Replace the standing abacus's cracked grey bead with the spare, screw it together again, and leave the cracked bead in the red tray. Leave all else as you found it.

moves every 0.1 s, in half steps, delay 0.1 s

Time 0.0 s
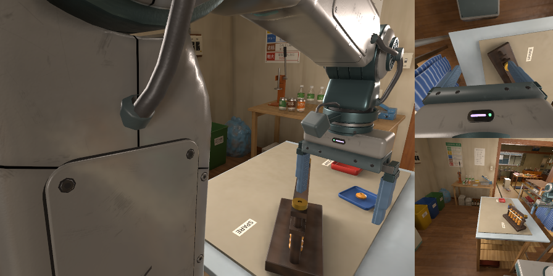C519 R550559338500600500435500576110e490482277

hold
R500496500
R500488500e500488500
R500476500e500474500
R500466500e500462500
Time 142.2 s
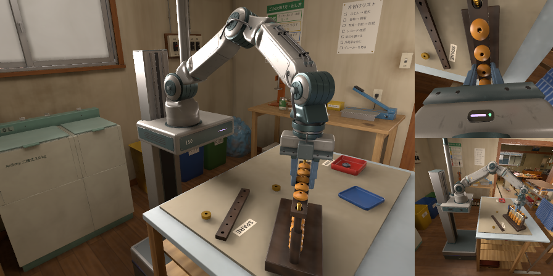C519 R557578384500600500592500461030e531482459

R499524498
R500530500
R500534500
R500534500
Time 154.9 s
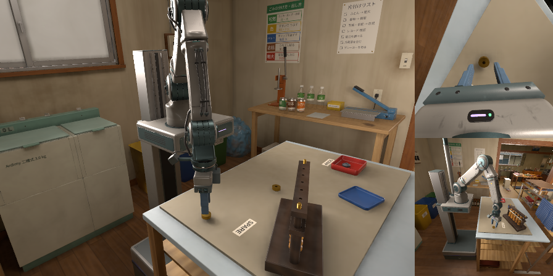C519 R497608408500600500509500600047e490470446

hold
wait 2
R500518500500498500500
R498532501
R498536501
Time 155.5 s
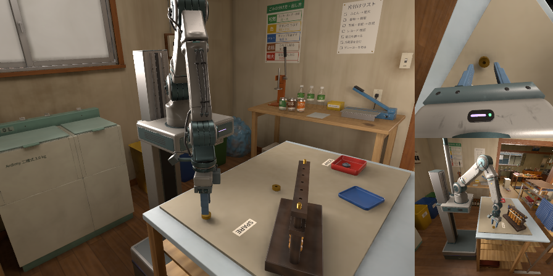C519 R497610409500600500509500600047e490472444

R500528500
R501518502
R501510502
R500504500
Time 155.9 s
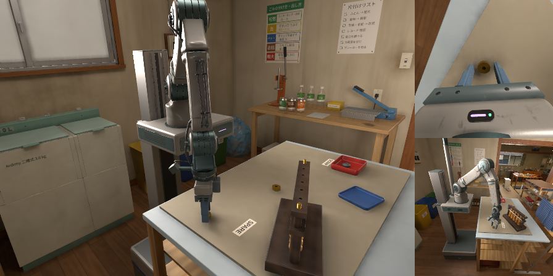C519 R497615409500600500509500600047e490475442

hold
R500500500500500500465
hold
hold
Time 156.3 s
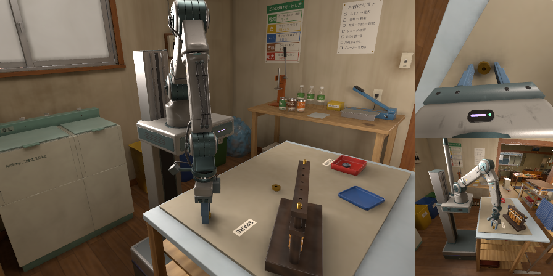C519 R497616409500600500509500600029e490475442

hold
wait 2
R502480499
R504460495500496500500
R519438482500484500500
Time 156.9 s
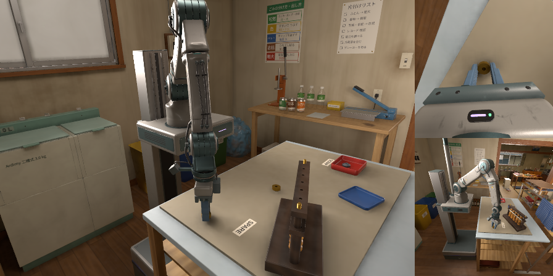C519 R497613408500600500508500600029e490473444

R535426465500468500500
R549420453500450500500
R555424447500438500500
R557430443500432500500
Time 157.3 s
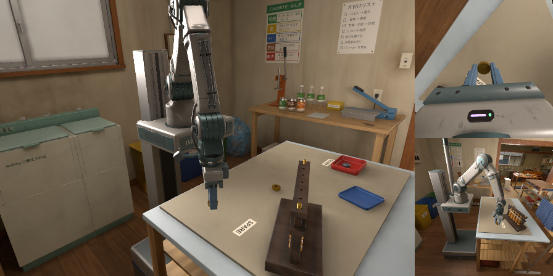C519 R505598401500600500481500598029e490466449

R560432440500430500500
R561436439500430500500
R563438438500430500500e507514489
R563440438500430500500
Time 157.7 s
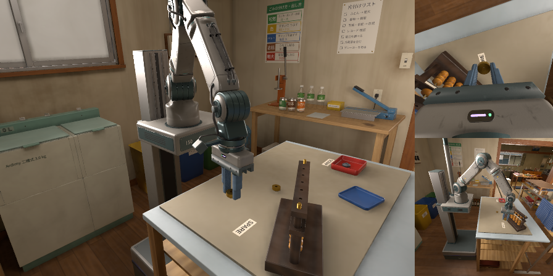C519 R518584389500600500435500576029e490468448

R566442438500430500500
R565444437500430500500
R566448434499432498500
R568454435499436498500
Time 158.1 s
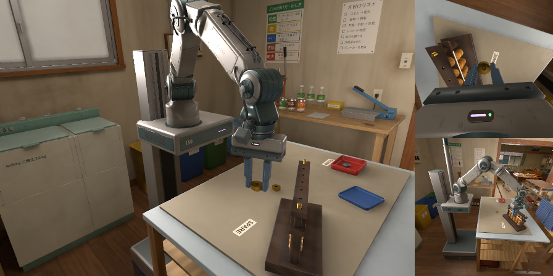C519 R532571375499600501406499534029e492475443

R565460437500446500500
R553476448500466500500
R539494463499482498500
R521506481
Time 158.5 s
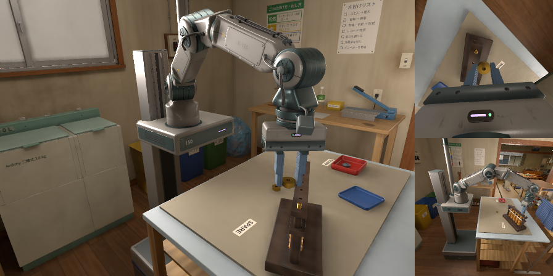C519 R544565364500600501400500502029e499488436

R507510492
R499508498
hold
R500500500
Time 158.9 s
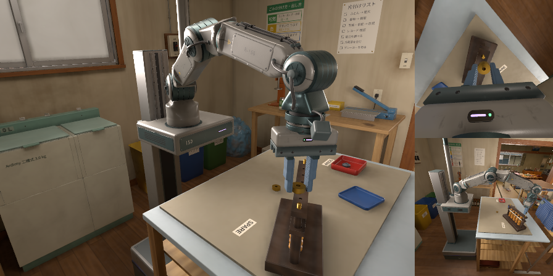C519 R546567362500600500400500500029e500490435

hold
hold
R500500500
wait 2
R499502491
R500506484
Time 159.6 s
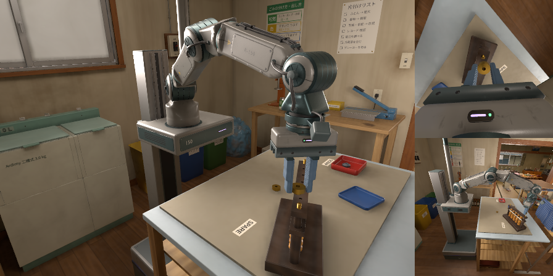C519 R546567362500600500400500500029e500491435

R501514481
R501518486498500501500
R502518492
R501518497
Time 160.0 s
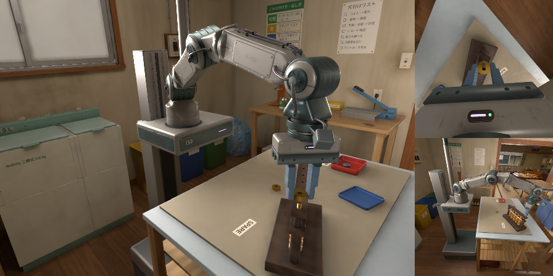C519 R546570358500600500400500501029e502496433

R500516500
R500514500
hold
hold
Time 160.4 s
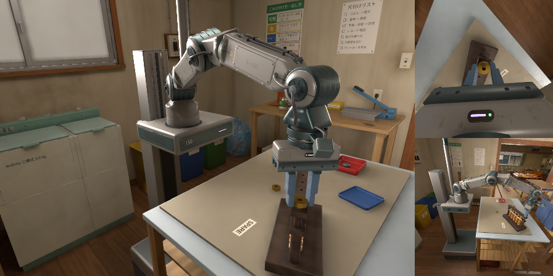C519 R546572358500600500400500501029e502497433

R502504499500550500500
R502502499500600500500
R502502499500622500500
R500502500500624500500
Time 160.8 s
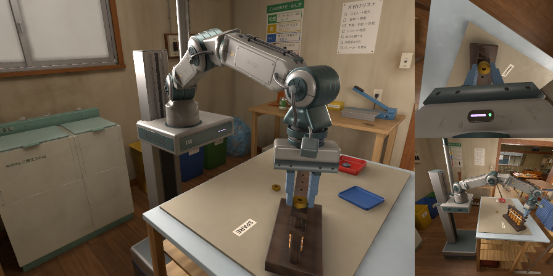C519 R546572358500600500410500544029e504496434

R500502500500626500500
R500502500499626498500
R500502500497624499500
R500502500498624501500
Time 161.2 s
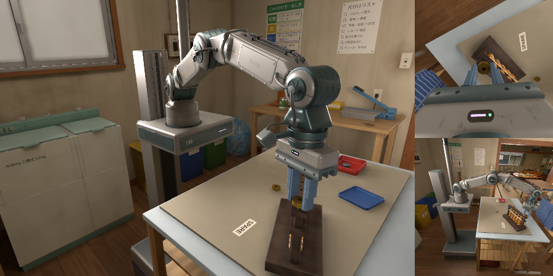C519 R546573358500600500479500598029e507496435

R500502500500624500500
R500502500499624498500
R500502500498624501500
R500502500500624500500
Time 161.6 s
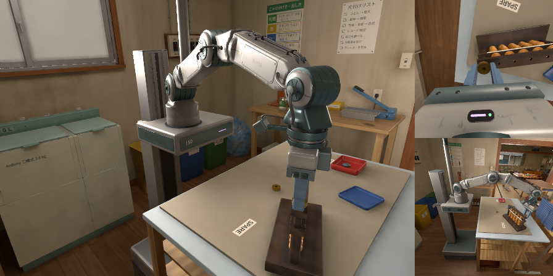C519 R546573358500600500563500577029e511496437

R500502500500624500500
R500502500498624501500
R500502500498624501500
R500502500500624500500
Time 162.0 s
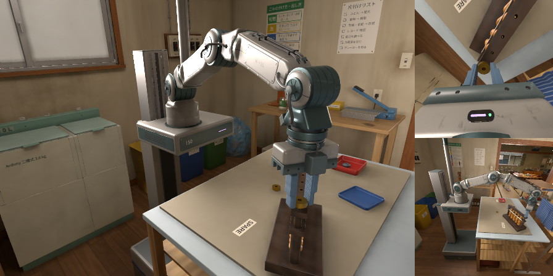C519 R546573358500600500600500499029e514496438

R500502500500624500500
R500502500498624501500
R500502500500624500500
R500502500500624500500
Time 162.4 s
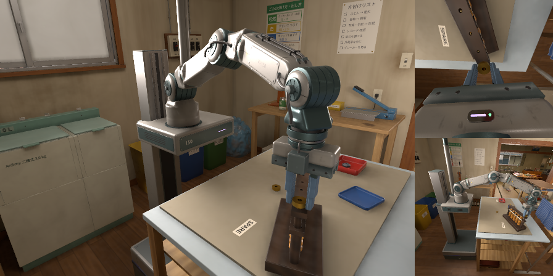C519 R546573358500600500561500421029e517497440

R500502500498624501500
R500502500498624501500
R500502500498624501500
R500502500497616499500
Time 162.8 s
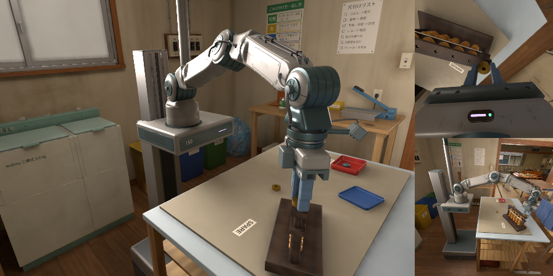C519 R546573358500600500476500403029e520499441

R500502500497576499500
hold
hold
hold
